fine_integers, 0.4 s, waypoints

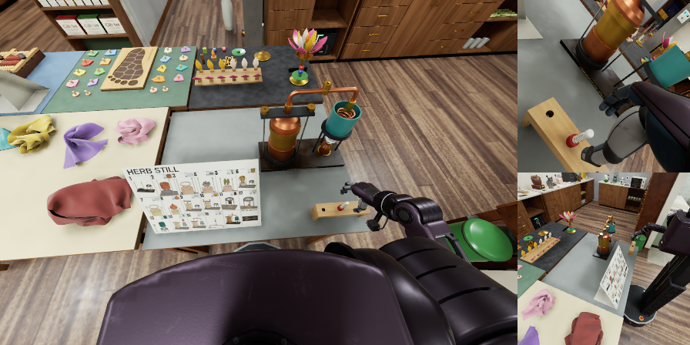R 284 -326 166, 1 -1 -100, 96 26 1, 54, tips 13 6 104, 20 73 105, 6 73 105, -8 34 55, -18 32 50. Base. Camera 114 -8 720, 47 -3 -88, -7 -100 0
28387,-32637,16589,18967,24852,39,5426,1287,604,10444,1960,7273,10531,575,7306,10549,-827,3366,5523,-1792,3242,5001,0,0,0

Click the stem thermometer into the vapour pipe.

28376,-32646,15293,19010,24910,-16,3252,1289,1734,10455,1963,6487,10542,475,6429,10464,-832,3365,5525,-1746,3254,4934,12,12,0
